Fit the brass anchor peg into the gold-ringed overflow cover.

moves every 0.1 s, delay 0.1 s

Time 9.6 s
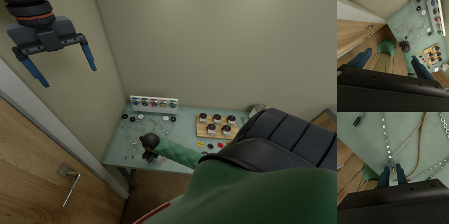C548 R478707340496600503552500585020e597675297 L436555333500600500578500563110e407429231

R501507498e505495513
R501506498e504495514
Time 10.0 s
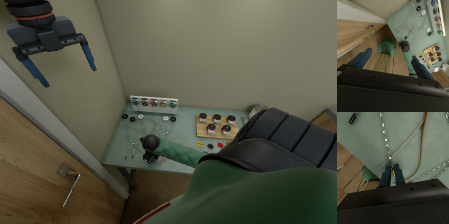C548 R478711339496600503553500585013e600673301 L436555333500600500578500563110e407429231

R500501498e500497510
hold
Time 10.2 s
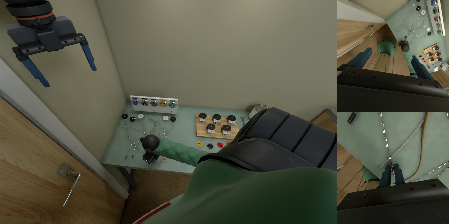C548 R478711339496600503553500585012e601672304 L436556333500600500578500563110e407429231

hold
R500501498500500500488
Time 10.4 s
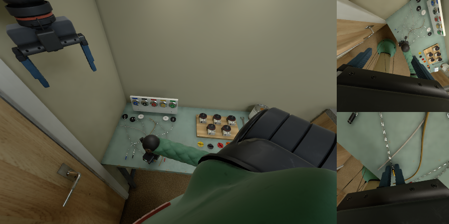C548 R478711339496600503553500585012e601671305 L435556333500600500578500563110e407430231

hold
hold
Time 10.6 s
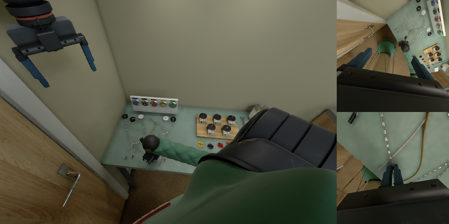C548 R478711339496600503553500585006e601672305 L435556333500600500578500563110e407430232

hold
hold
hold
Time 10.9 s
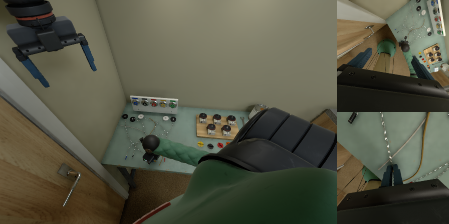C548 R478711339496600503553500585006e601672305 L436556333500600500578500563110e407430232

R502490504501497500500e504492520
R503479509503492501500e511482539
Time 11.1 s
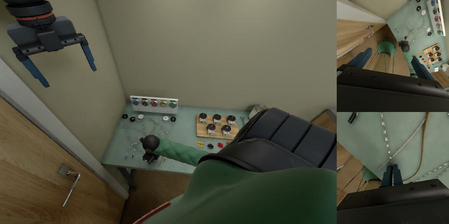C548 R478711339496600503553500585006e601671305 L436556333500600500578500563110e407430232

R506469518505485503500e517474546
R509466525507479504500
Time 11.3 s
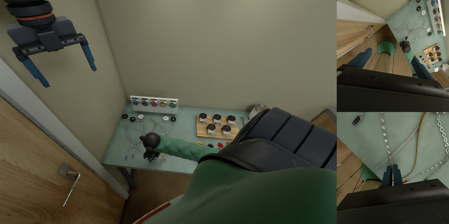C548 R479706342494600505547498588006e604668313 L436556333500600500578500563110e407430232

R511466531509475504500
R511472533510473504500
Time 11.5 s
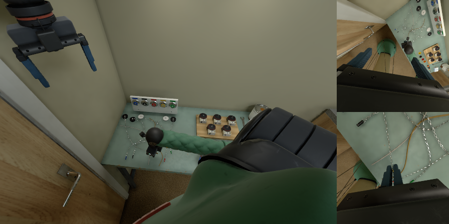C548 R482697349489599511527492596006e611658325 L436556333500600500578500563110e407429231

R513478536511472503500
R514480539513472503500
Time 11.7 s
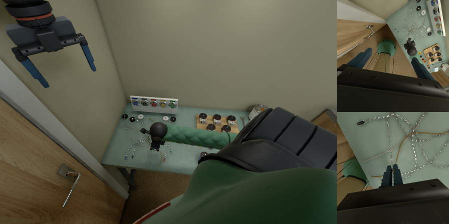C548 R484693357484597516507485599006e617649334 L435556333500600500578500563110e407429231

R514483540513473502500
R514485539513474501500
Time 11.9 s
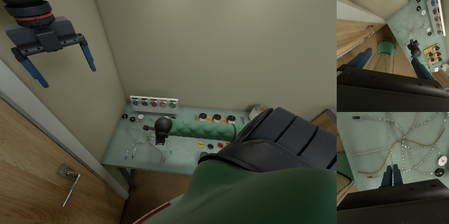C548 R486690364480596520492478597006e621643338 L435556333500600500578500563110e407429231

R514487540515474500500
R514487540515474500500e522455521
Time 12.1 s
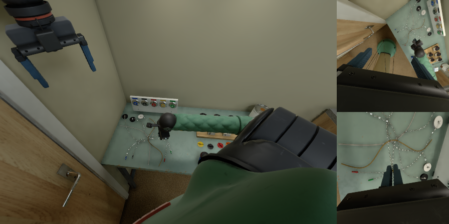C548 R489687372475594525474468591006e626633344 L435556333500600500578500563110e406429231

R514488540515475499500e520462513
R515489541517475498500e518462512
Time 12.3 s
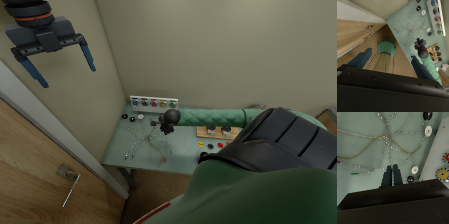C548 R492685381470591530458459581006e631624348 L435556332500600500578500563110e406429230

R516490541518476497500e516461513
R515491539517477497500
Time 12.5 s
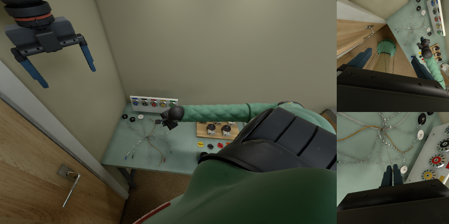C548 R496683392465586537440449562006e637611352 L435556332500600500578500563110e406429230

R512492534515481497500
R510493528513484497500
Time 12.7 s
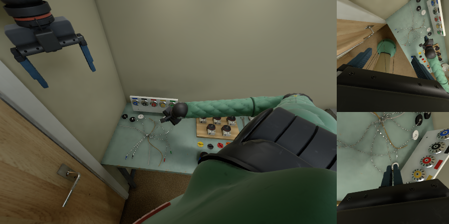C548 R498682398462583540433445550006e638607353 L435556332500600500578500563110e406429230

R508495520510488498500
R506496514507491498500
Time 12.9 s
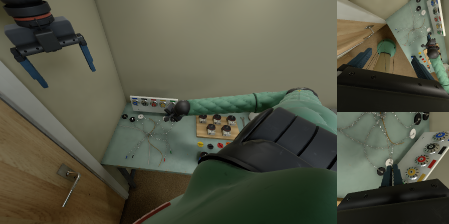C548 R500681404459581543427443537006e640601355 L435556332500600500578500563110e406429230

R503497506504495499500
R501497501
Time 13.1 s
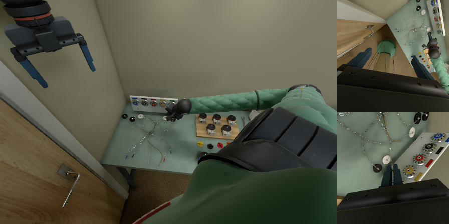C548 R501681407458579544424442531006e641597356 L435556332500600500578500563110e406429230

R501498499
hold
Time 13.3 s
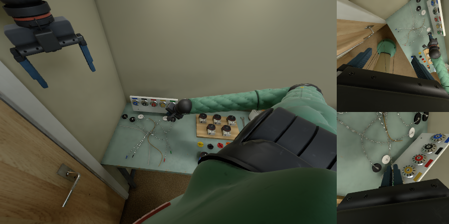C548 R501680407457579544424442530006e641596356 L435556332500600500578500563110e406429230

hold
hold
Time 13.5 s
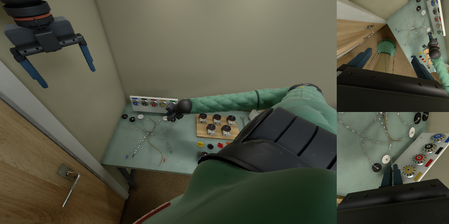C548 R501680407457579544424442530006e641596356 L435556332500600500578500563110e406429230

hold
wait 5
R496500502497498495500
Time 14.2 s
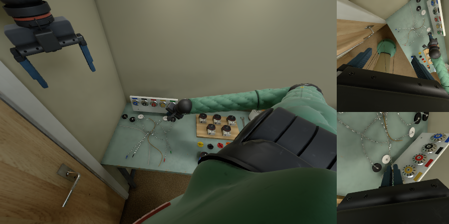C548 R501680407457579544424442530006e641596356 L435556332500600500578500563110e406429230

R492501505494495490500
R489500507491493487500
